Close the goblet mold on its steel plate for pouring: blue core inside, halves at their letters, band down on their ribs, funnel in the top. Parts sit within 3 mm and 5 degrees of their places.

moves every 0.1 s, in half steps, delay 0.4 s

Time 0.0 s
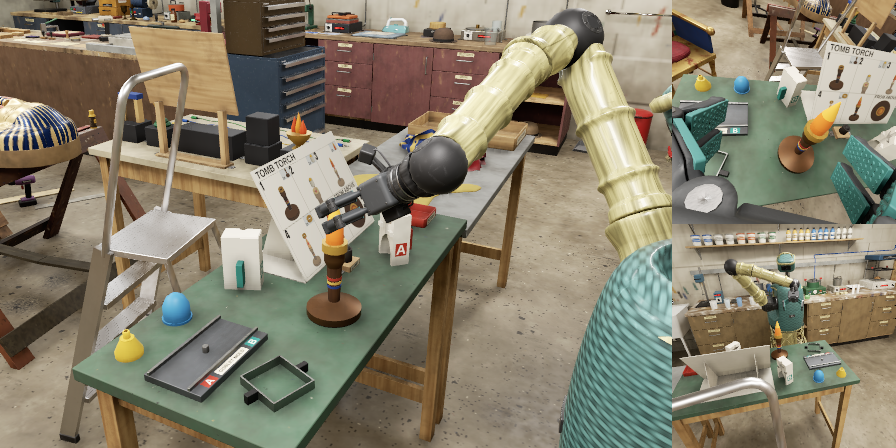C524 R507606495442557558571500571112e615538549

hold
R500498500
R500490500e500492500
R501482499e500480500
R500474497e499472499
R499466499e499466499
R500458500e500462500
R500452500e503458500
R501450499e504458499
R500454497e501458499
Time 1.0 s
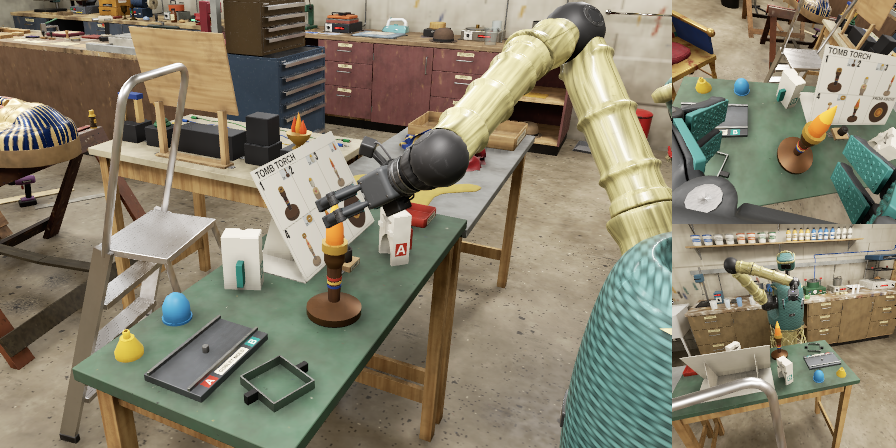C524 R507603495442557558571500571112e615534549

R499460499e499460499
R499462501e500460500
R500460500e500460500
R501458499e500460500
R500460497e500460500
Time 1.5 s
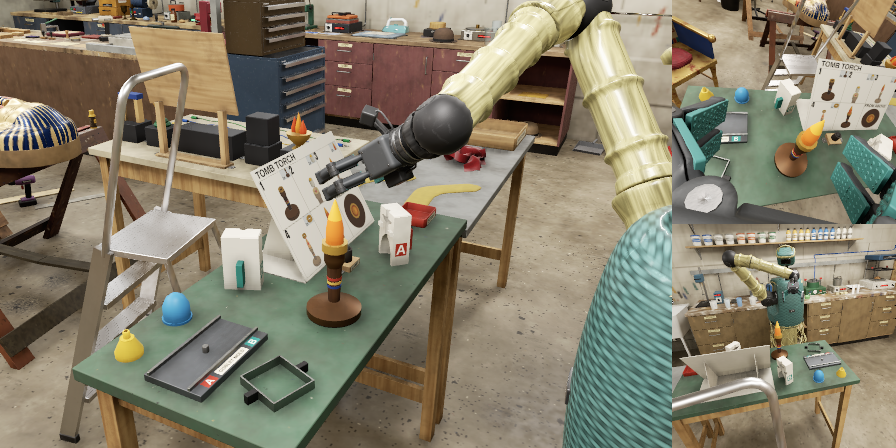C524 R507590495442557558571500571112e616522549

R499462499e497460500
R500460500e499458501
R500456500e500456500
R500454500e501456499
R500458497e500458500
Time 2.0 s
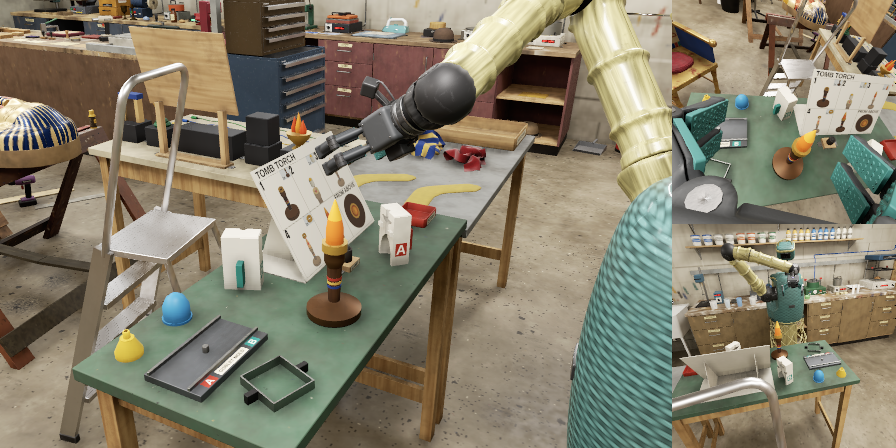C524 R507579495442557558571500571112e616511549

R500460497e500460500
R500462500e500462500
R500462500e499462501
R500462500e499460501
R499460499e500458500
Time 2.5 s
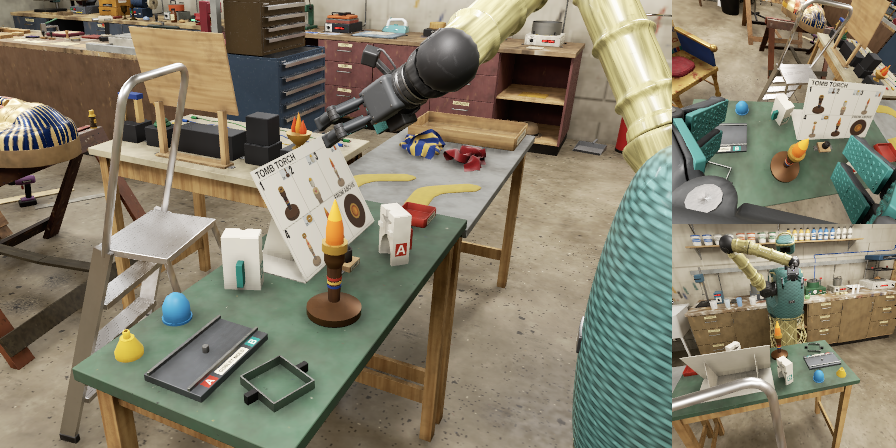C524 R507567495442557558571500571112e616499549

R499460499e500460500
R501458499e501460499
R501460499e500460500
R500458500e500460500
R499460499e500460500
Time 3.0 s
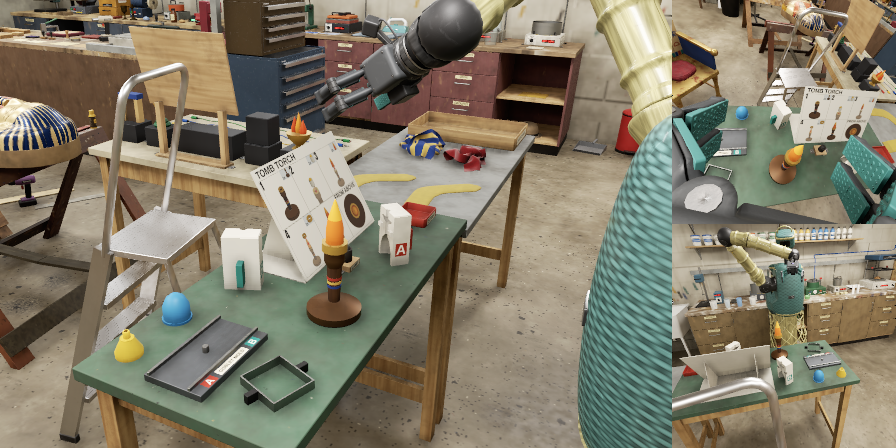C524 R507556495442557558571500571112e616488549

R499462499e500460500
R500462500e499460501
R500466500e496460501
R501474499e494464500
R500482497e497478500
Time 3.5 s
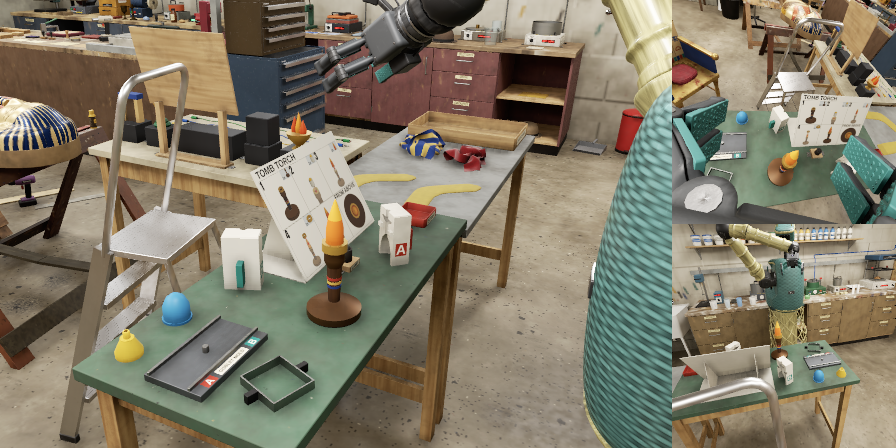C524 R507545495442557558571500571112e616477549

R499490499e500492500
hold
hold
hold
hold
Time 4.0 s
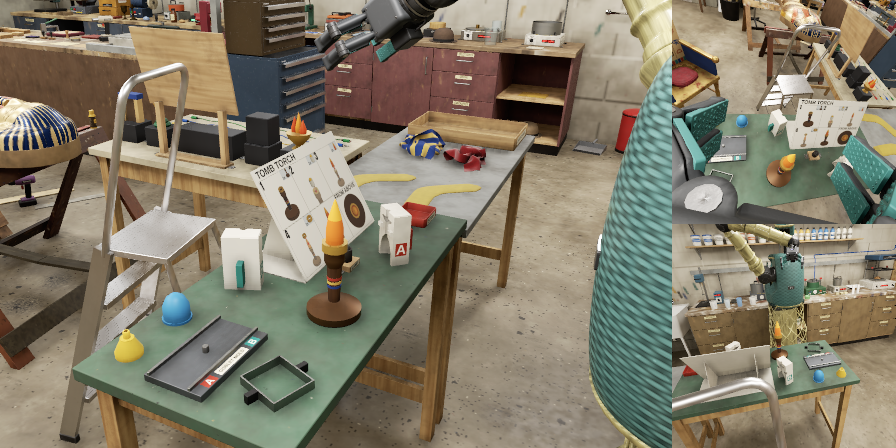C524 R507537495442557558571500571112e615468549

R481522503497494497482
R460550512496488496500
R442574520496486496500
R434588523496488496500
R430596521496490496500
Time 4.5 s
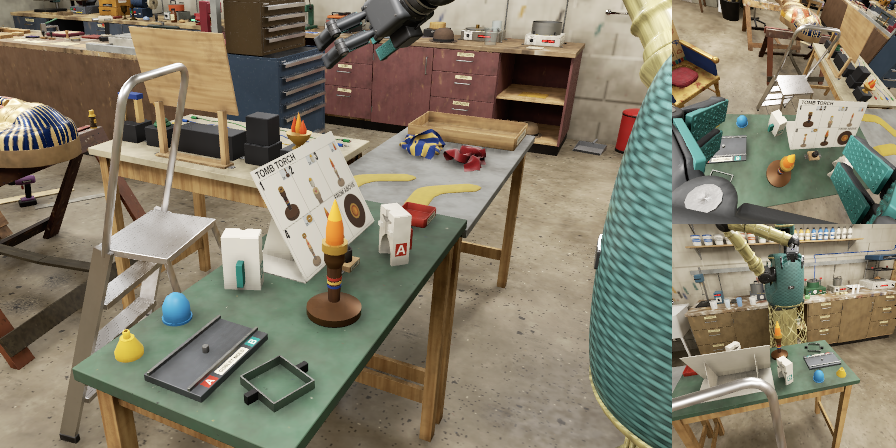C524 R506537495442558557570500571112e615468549

R428596520497490497500
R431596520497492497500
R431598522497492497500
R431596522497492497500
R430596521496492498500
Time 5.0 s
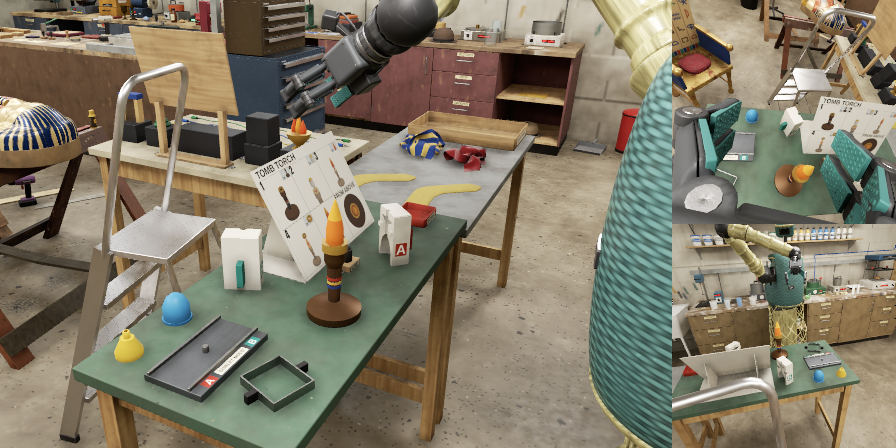C524 R489559500439563549562499578094e602478555

R431596520496492498500
R433596521499492499500
R433594521499492499500
R431596522497494497500
R433596521497494497500
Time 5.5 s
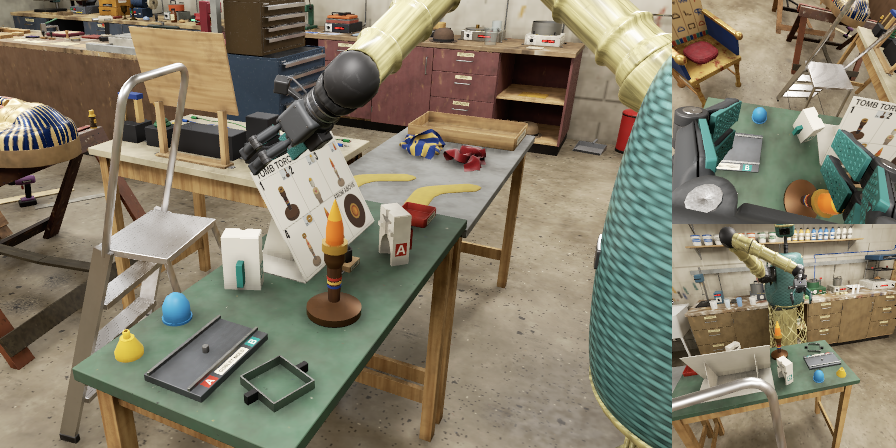C524 R470586506439566543557500582094e584493557

R431598522499492499500
R433596521499492499500
R434596523497492497500
R432596524499492499500
R432596524499492499500
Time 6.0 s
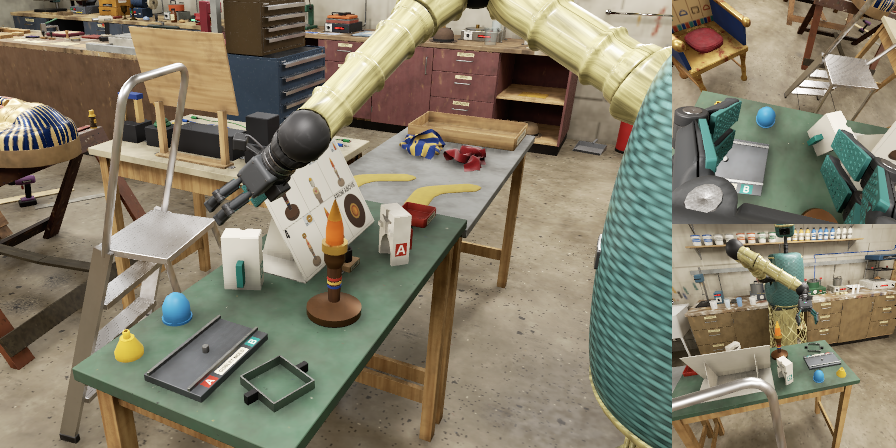C524 R451613513439569538552500585094e568510557

R437594523499492499500
R442590523497492500500
R452578519497494500500
R463560515500496500500
R471546510
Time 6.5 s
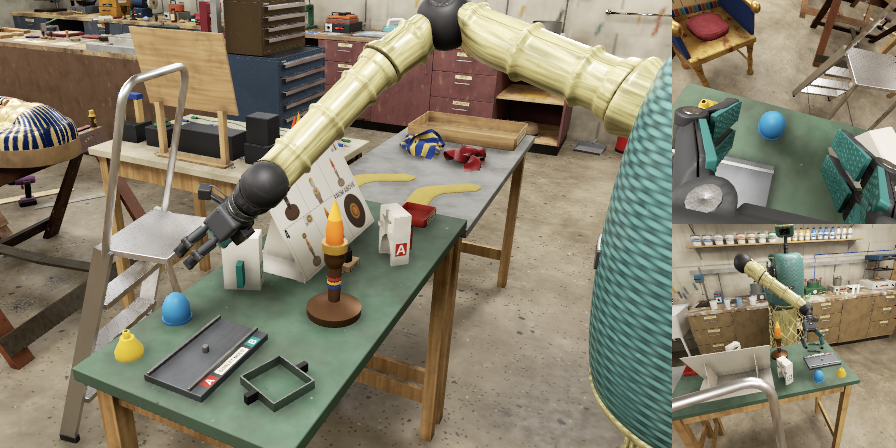C524 R432640519438572533546499589094e554529553

R480536505
R490520504
hold
hold
hold
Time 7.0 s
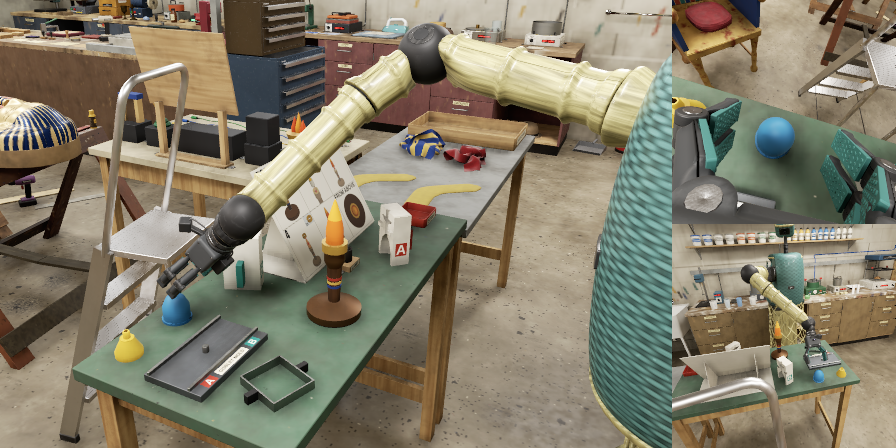C524 R421658524438573530543500590094e546545549

hold
hold
R489524502
R478548506
R474558507
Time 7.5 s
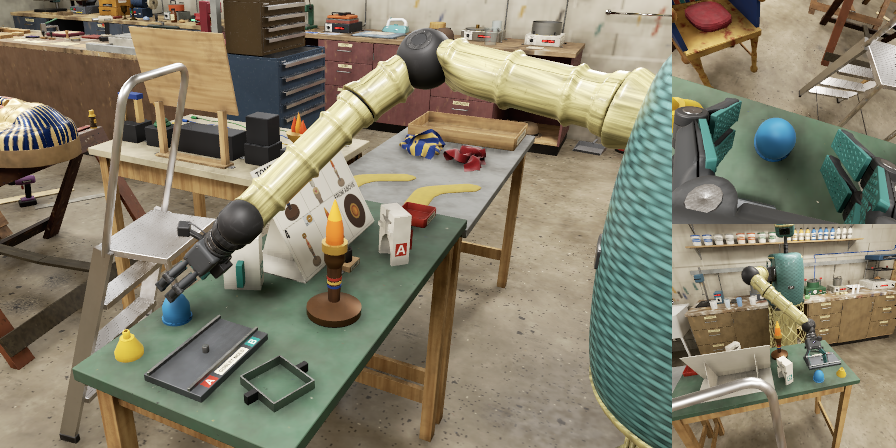C524 R420660524438572530543500590094e545547548

R474554510500498500500
R481544509
R488530505
R494516503
hold
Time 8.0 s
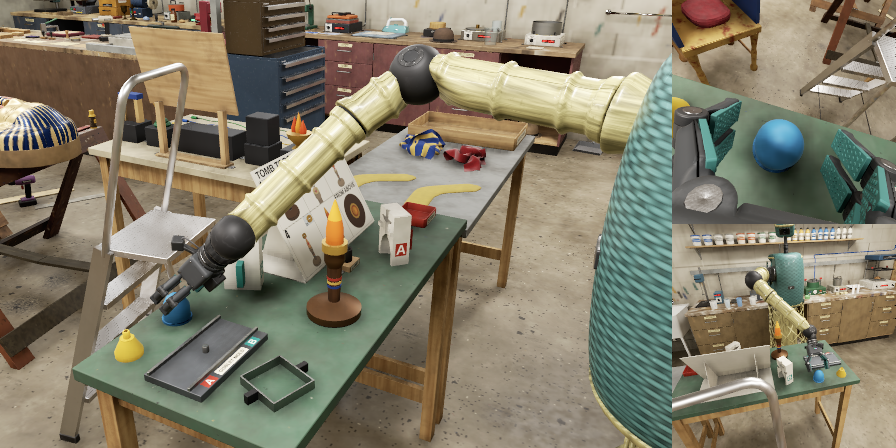C524 R416670525438573530543500590094e542555546

hold
R500498500500500500460
R500498500500500500460
R500498500500500500460
R500500500500502500466
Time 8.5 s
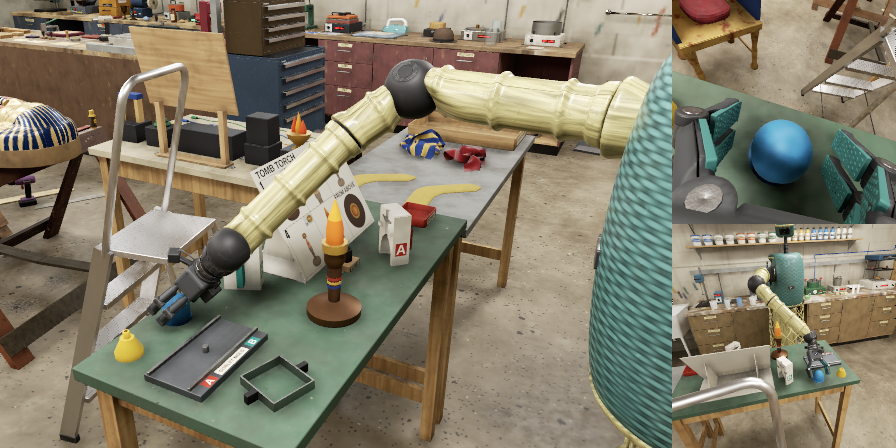C524 R413676527438573529542500591094e540561543

hold
R499500499500500500500
hold
hold
R500472500
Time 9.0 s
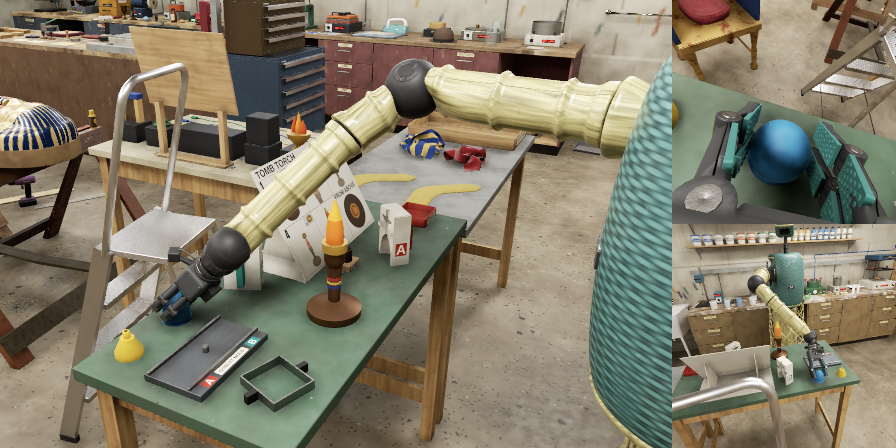C524 R413676527438573529543500590059e540561543

R503446497
R512440481
R524452459
R541464432
R555474412
R565480400
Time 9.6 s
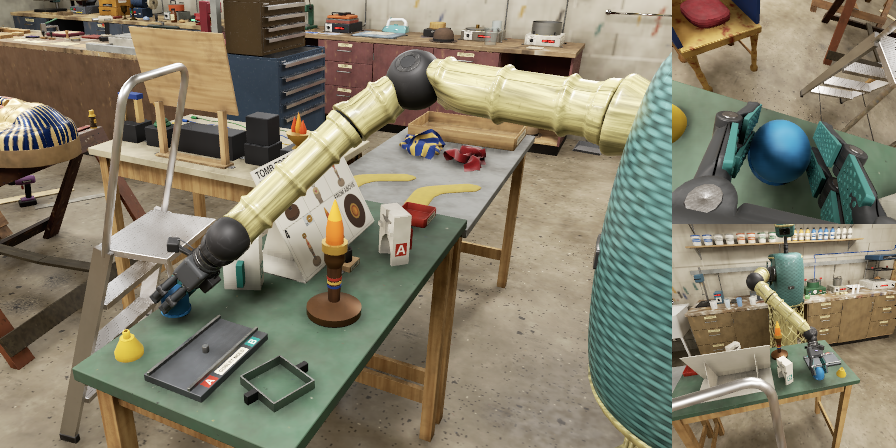C524 R414668526438572529543500590059e541557544

R567484401
R560496415
R548508431
R532524457
R515532478
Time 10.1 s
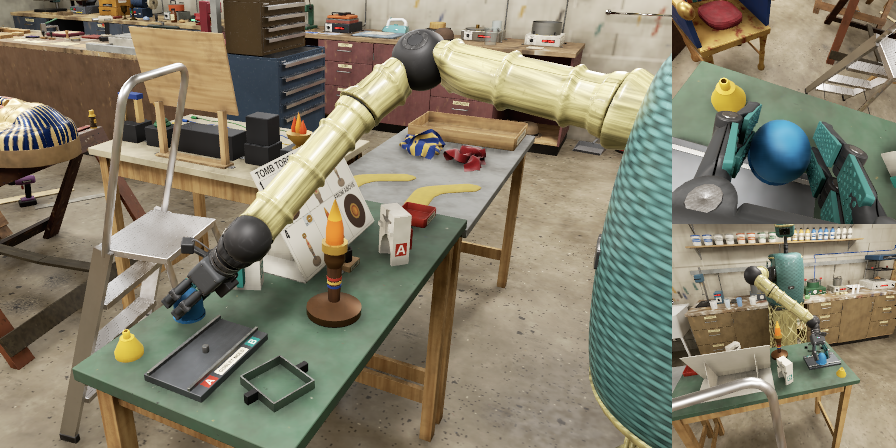C524 R428660505437572529543500590059e542547545

R506522492
hold
hold
hold
hold
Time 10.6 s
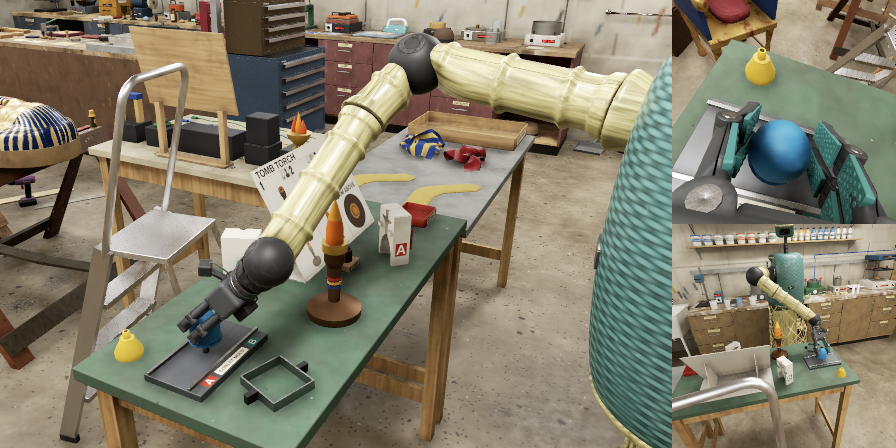C524 R437665492438573529543500590059e541549543

R497504500
R496506498
R497508497
R500508497
R501510499
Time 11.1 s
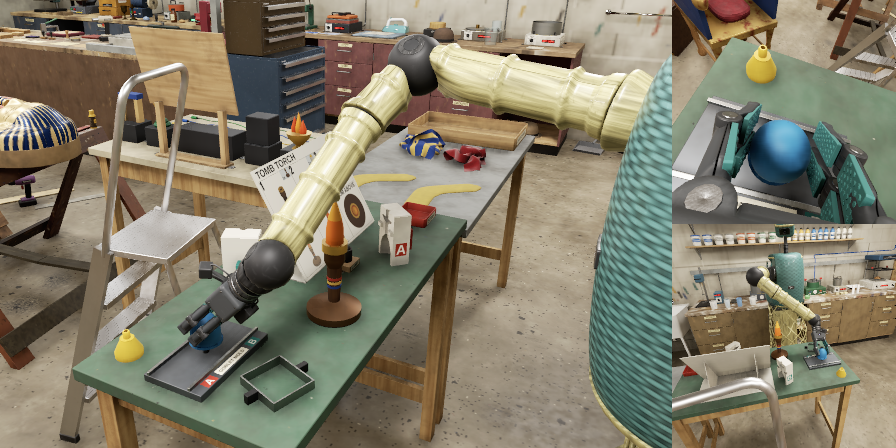C524 R437665492438573529543500590059e540550543

R501510499
R501510499
R501510499
R500508500
R500508500
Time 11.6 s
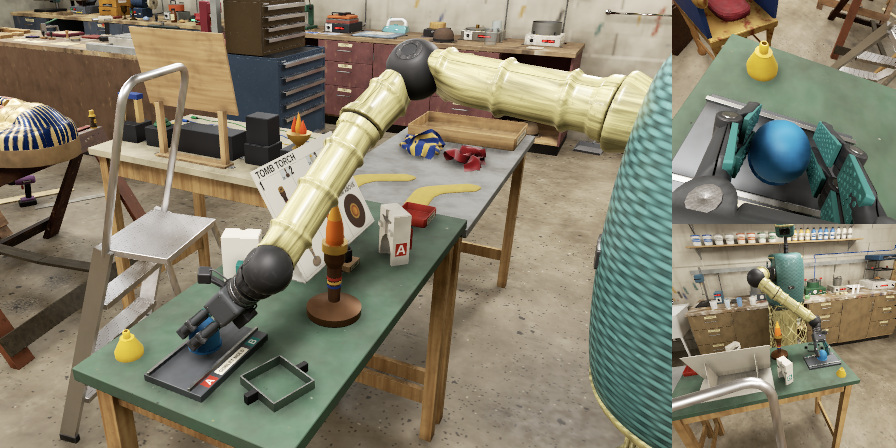C524 R437668492438573529543500590059e540552543

R500508500
R500508500
hold
hold
R501502499500500500523
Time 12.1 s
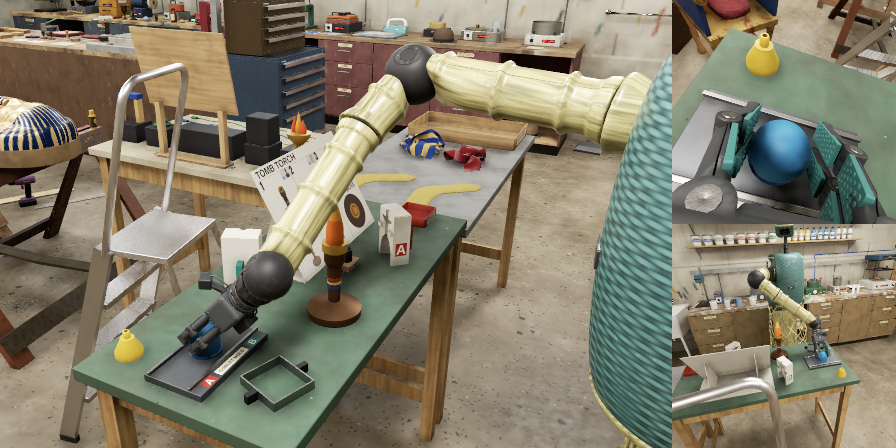C524 R437671492438573529543500590059e539554542

hold
hold
hold
hold
hold
R509472495e503472500
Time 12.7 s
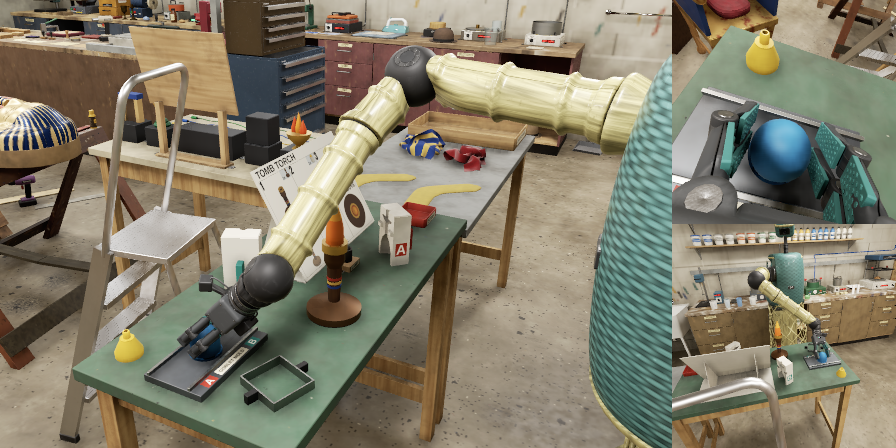C524 R437672492438573529543500590073e539555542

R520444492
R524434500500498500500
R528436515499496499500
R532430544499494496500
R537420570499490496500
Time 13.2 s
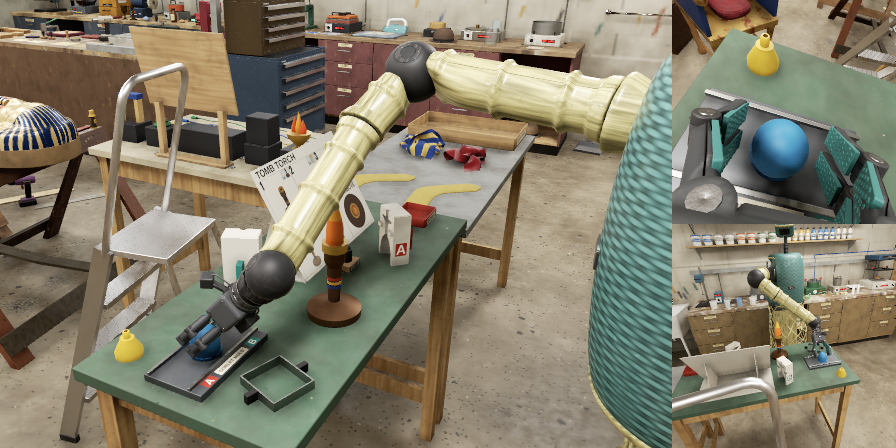C524 R438668491438572529543500590082e539553542

R539416581499488496500
R540414585499488496530
R540418585497488494500
R543420588497488494500
R547426590499486496500
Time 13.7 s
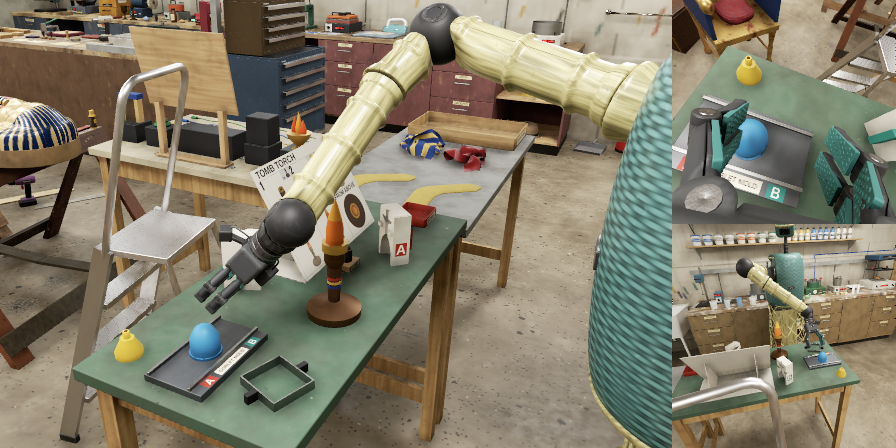C524 R447648502437574525537500593082e551536553

R551430591499486496500
R558438593499486496500
R565446592499484496500e609448527
R571454592500484497500e609454525
R575464591500484497500
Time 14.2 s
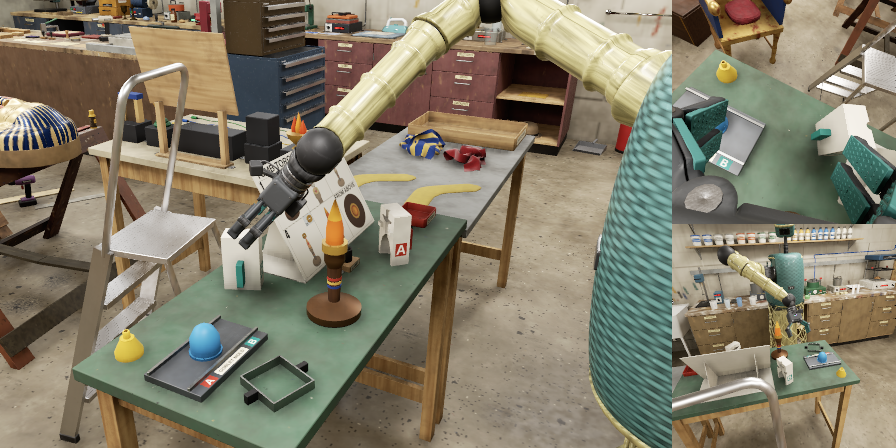C524 R459627526438576516525500597112e579518568

R580476590499484499500
R584484589500484500500
R588492587500484500500e612502519
R587500577500484500500e615530528
R583510570501484499500e615550531
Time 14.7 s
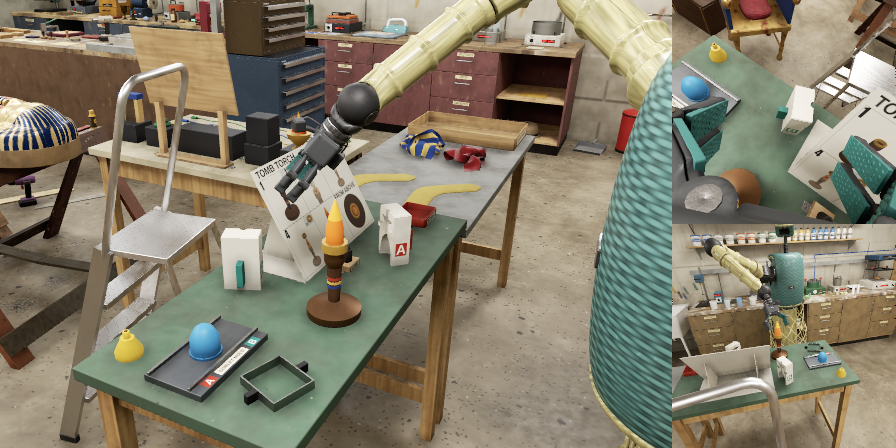C524 R478614552437578506509500600112e609505576

R579514566500486497500e611568529
R579520563499486499500e616592529
R582524560500484500500
R585530558500484500500
R588538555500484500500
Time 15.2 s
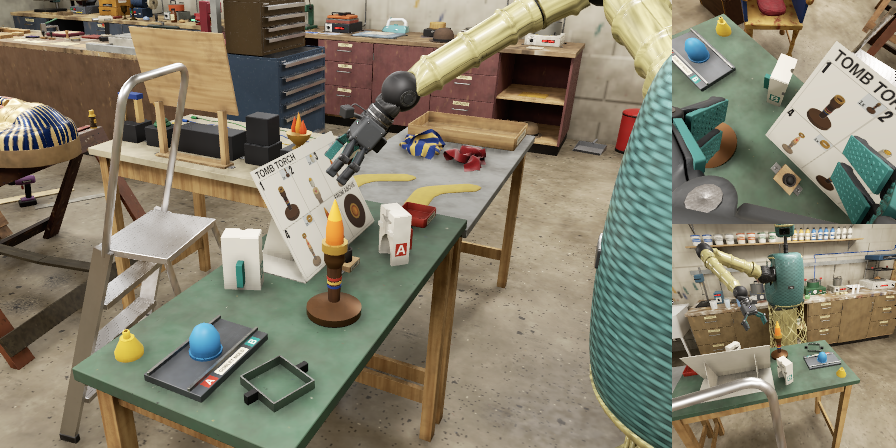C524 R502613574437577496494500600112e641510583

R588542555500482500500
R590548556501482499500
R587552553501482499500
R574550546499484499500
R559546535499488499500
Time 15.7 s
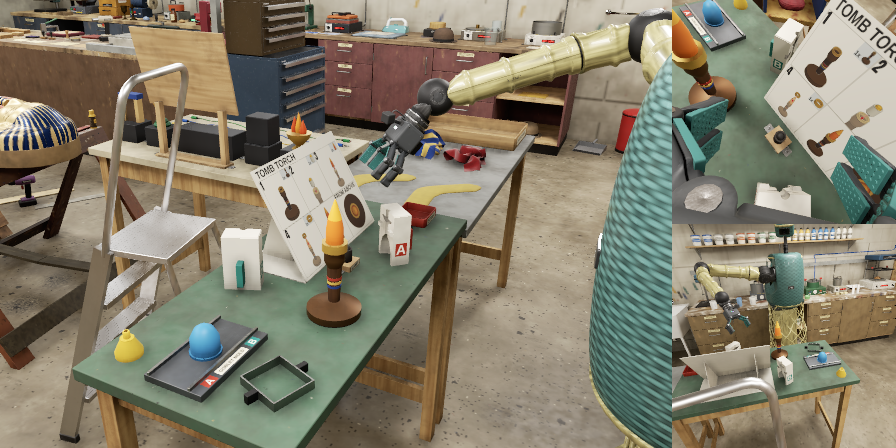C524 R526621590438577486478500598112e674540588

R537544523501492499500
R518538511501496499500
R506522500e497488503
Re499490501
hold
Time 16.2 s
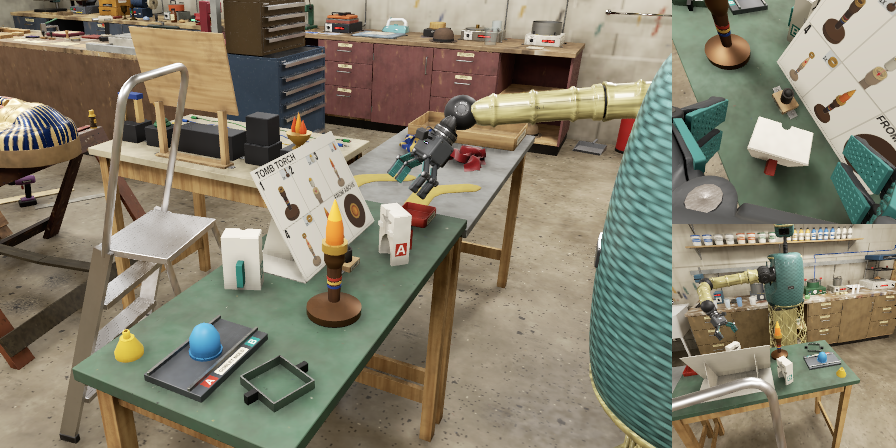C524 R546635603440576477464500593112e694572583

hold
hold
hold
hold
R498498491
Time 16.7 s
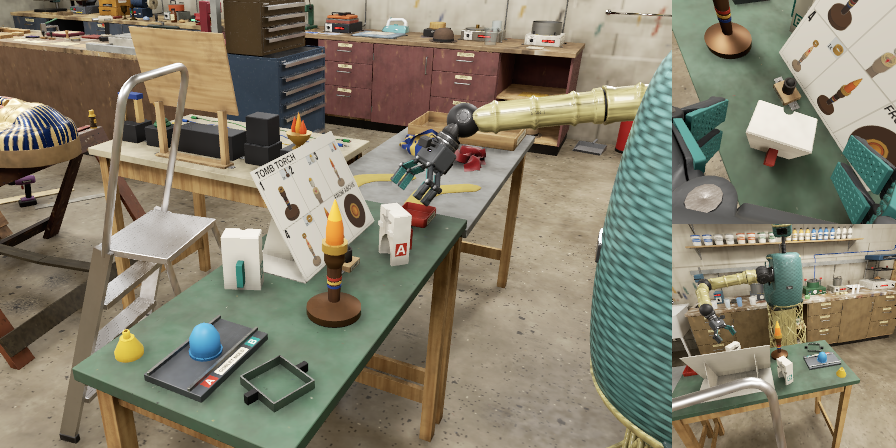C524 R548639605440577476463500593112e695572583

R498498489
R499500493
hold
hold
R494528500500504500500
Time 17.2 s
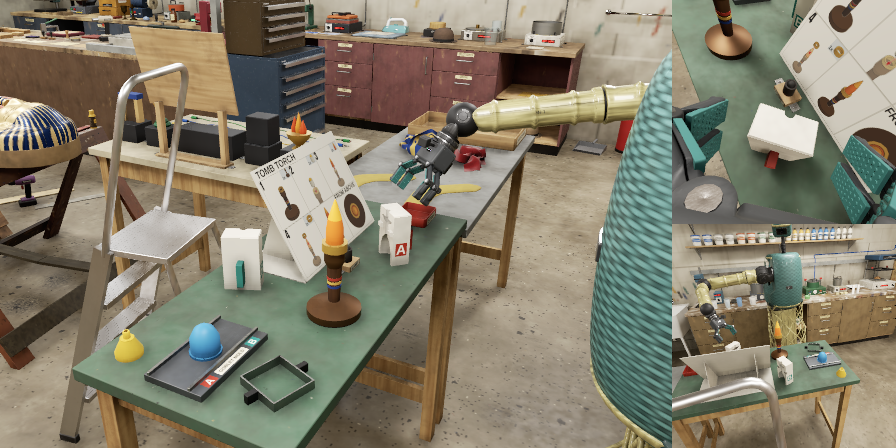C524 R547639604441577477463500593112e694571583

R486552499500508500500
R480560499500506500500
R480558499500504500500
R485548498
R492534497
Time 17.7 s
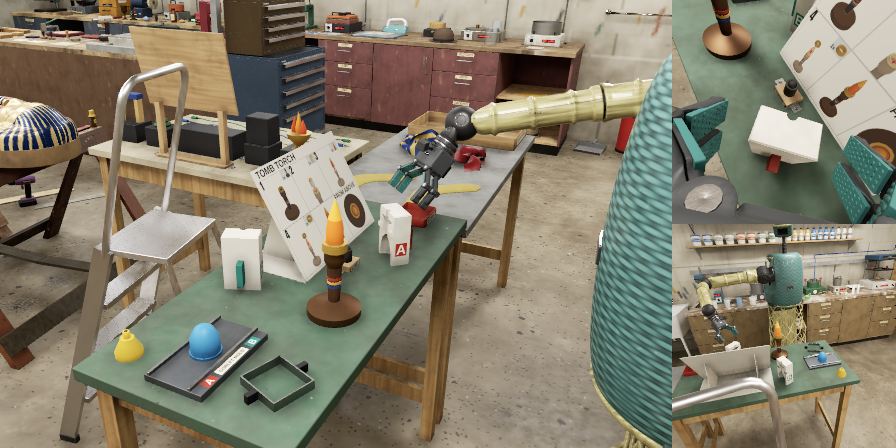C524 R546642603440577478465500594112e693569584

R497518497
hold
hold
R501502504500500500463
hold
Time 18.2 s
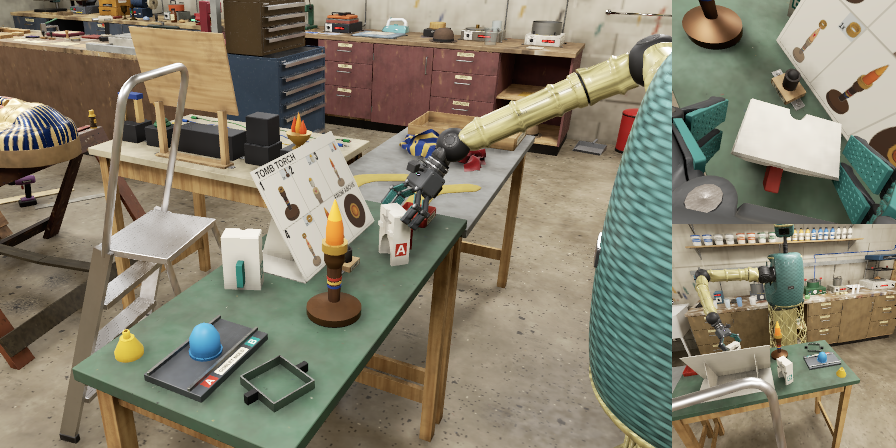C524 R541655602440577479467500594112e679553589

hold
hold
hold
hold
R499472493
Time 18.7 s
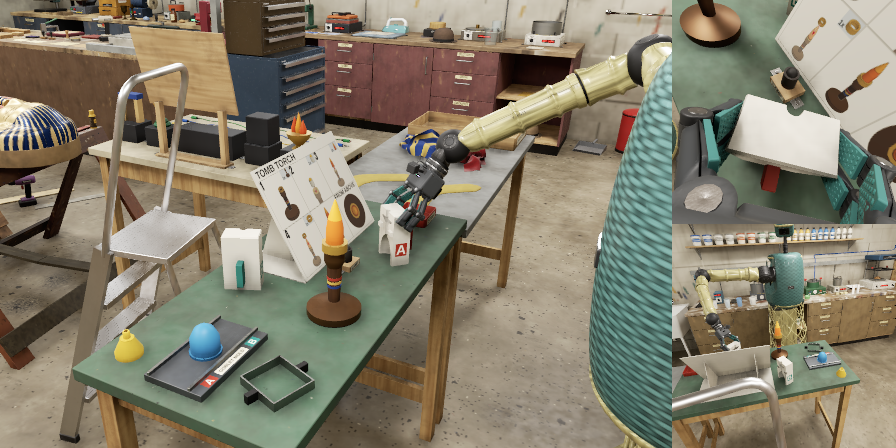C524 R541655603440577479467500594088e678553589

R496444493
R485424484501506501500
R473418471500514503500
R458406457499520501500e507480496
R449398447499524501500e487440498
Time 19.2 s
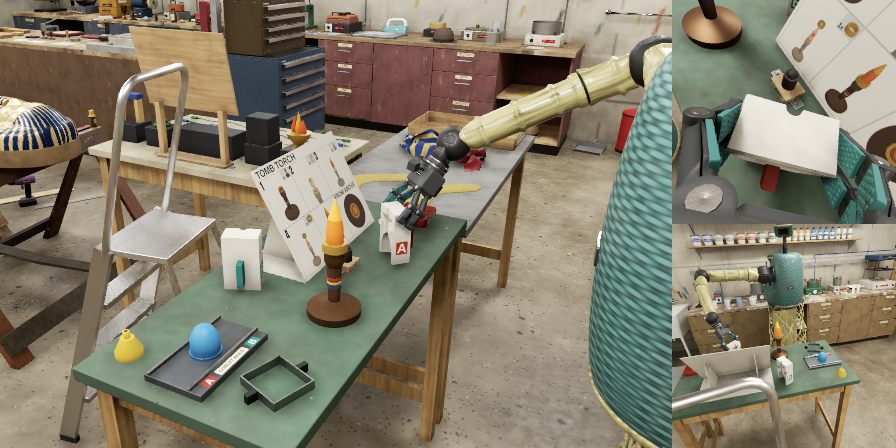C524 R541652602440577479467500595088e680553588

R442394439500526503500
R440396438500526503500e462400491
R440396438500528503500e471424489
R443402438500528503500e476452489
R443410438500528503500e489492500
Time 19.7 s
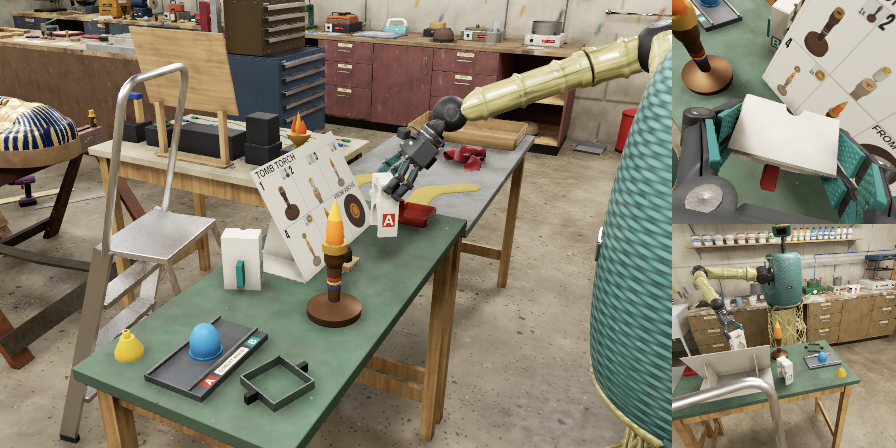C524 R532629594436576489484501599088e681544587

R442414442499530501500e490522509
R442428445497532503500e473506506
R440438444498532504500e448468493
R435446438498536504500
R432458432498538504500
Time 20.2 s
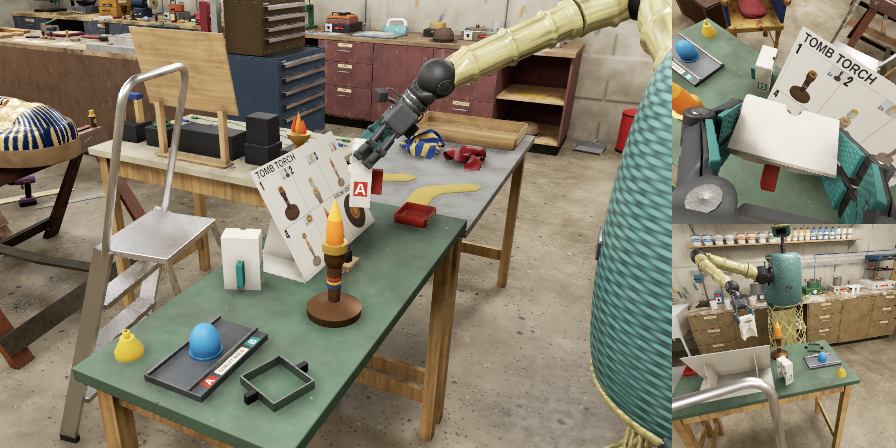C524 R516603578434575506510501599088e665515583

R429470429498540504500
R430484429497538503500
R424494417499538501500
R422502409501538501500
R422510403501538501500
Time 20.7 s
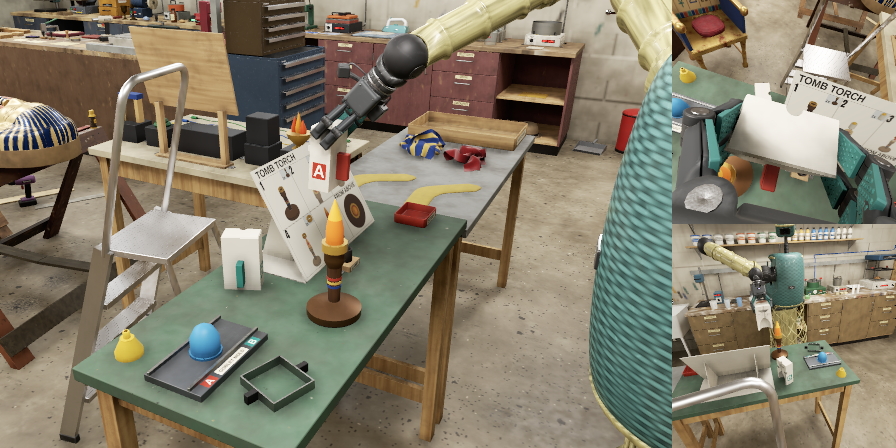C524 R497587558438573528544502590088e642502579

R425520406499538501500
R427530412499538501500
R427536418499536501500
R426538410499538501500
R428538409500540503500
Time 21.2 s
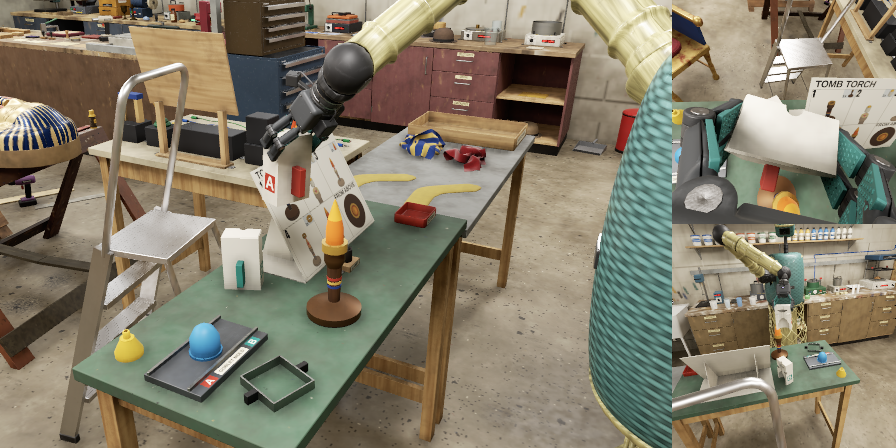C524 R475589535452573549574504567088e599488562

R430542409500540503500
R433548412499540501500
R436556418499540501500
R438562418498542504500
R445570420498544504500
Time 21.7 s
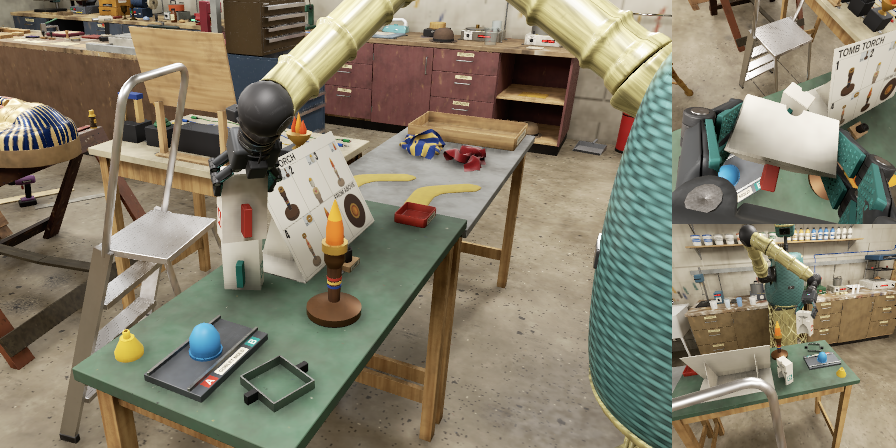C524 R455601511473574562594505534088e559493536

R455580424500546503500
R463584436500542503500
R473588446498540504500
R480578461498534504500
R488566475500526503500
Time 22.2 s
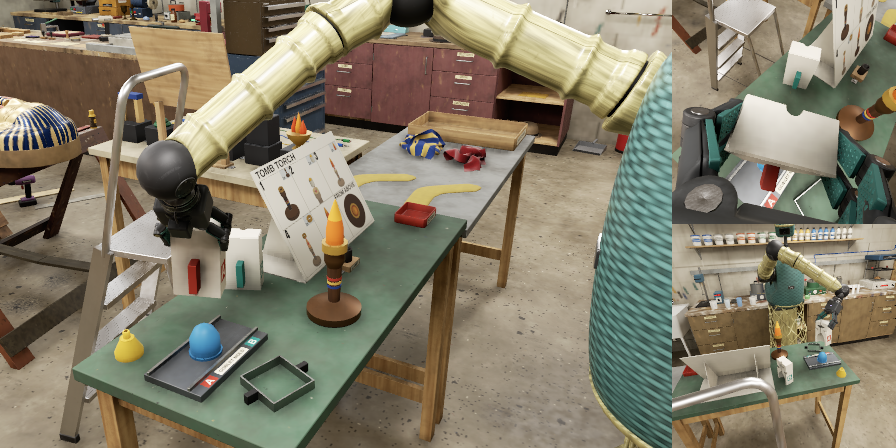C524 R438619488501575566599506492088e530514508

R496554490500518503500
R503542503500510503500
R507528510501506501500
R505512506500502500500
hold
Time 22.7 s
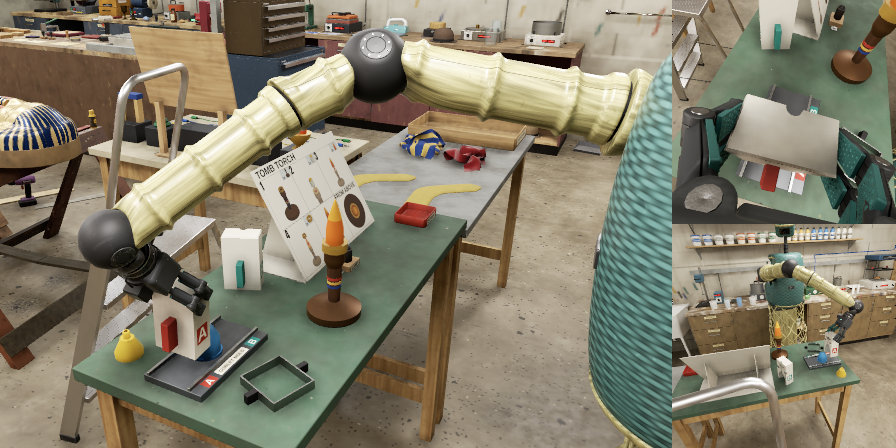C524 R432641477521576561591508459088e517541490

hold
hold
hold
hold
R501496501
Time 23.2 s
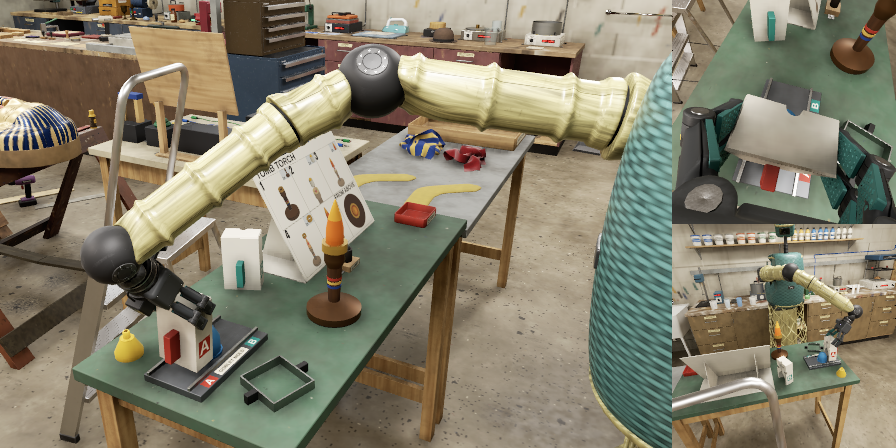C524 R433647478523576560589508456088e516547490

R504496504
R504496504
R503496503
hold
hold
hold
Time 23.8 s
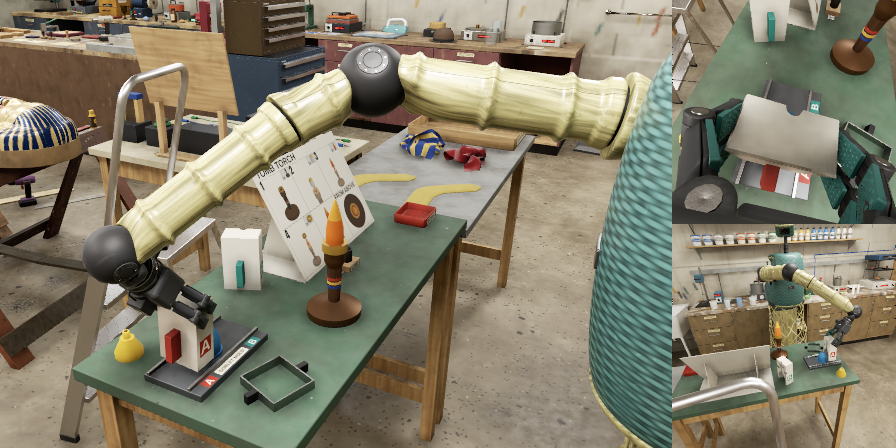C524 R433647479523576561589508456088e516547491

R500498500
R501502501
R503504503
R504506502
R503504500
R504504499
R507502499
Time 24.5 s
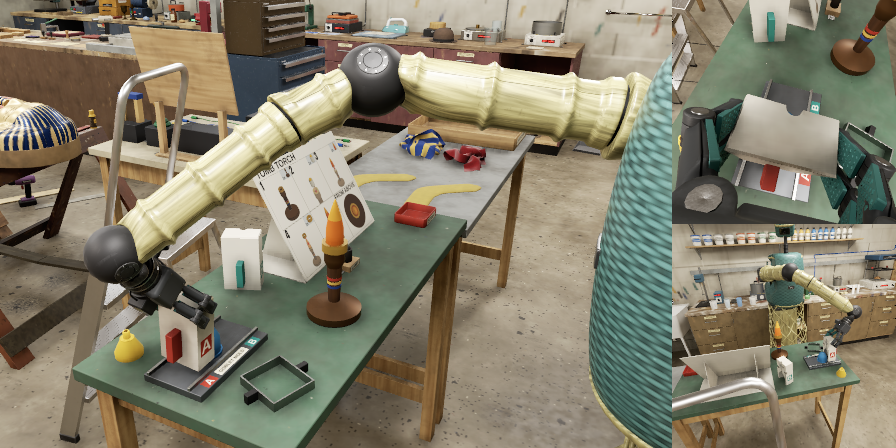C524 R433648480523576560589508456088e516547491

R509498498
R509496498
R506496497499500499500
R501498501497500494500
R497500503496500490500
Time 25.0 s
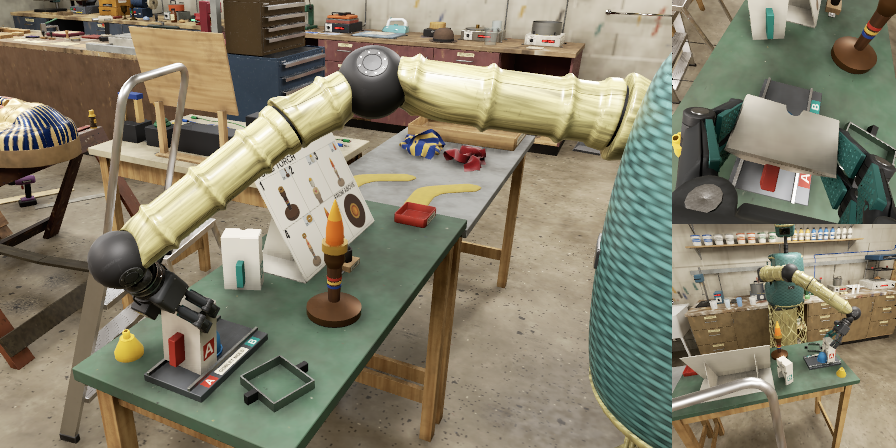C524 R435650480523576561589508456088e516548492

R497500503496500490500
R498500504498500491500
R500500506497500494500
R500498506
R501498507500500497500
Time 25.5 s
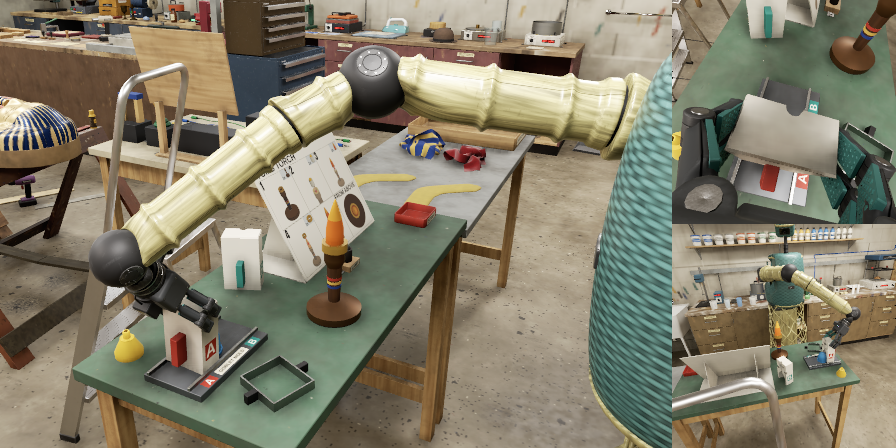C524 R435650481525577559589505456088e516549492

R500498508
R502498509
R504496507
R504496507
R504498507
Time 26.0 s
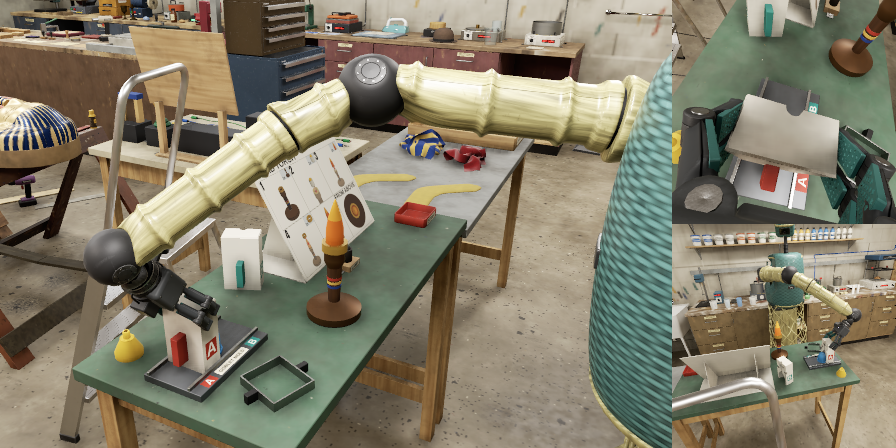C524 R434651482528576558590501456088e516552492

R504500504
hold
hold
R500496500500500500500
hold
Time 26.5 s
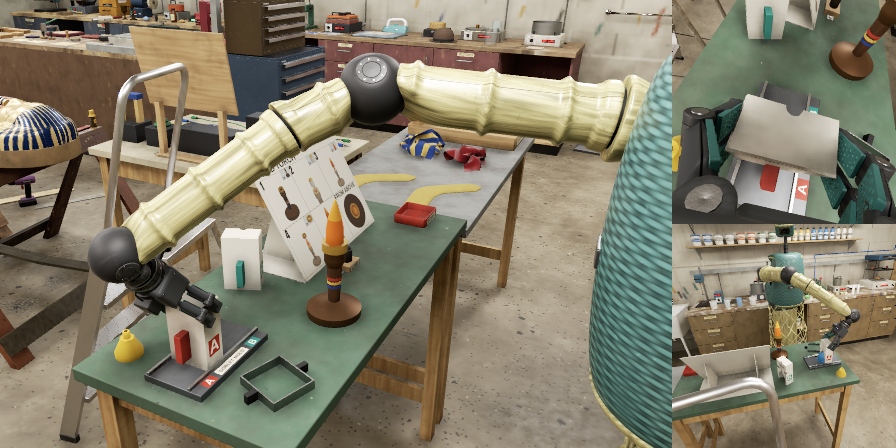C524 R435652485528577558590500456088e517551494

hold
hold
R501498499500500500522
R501500499
hold
R500502500
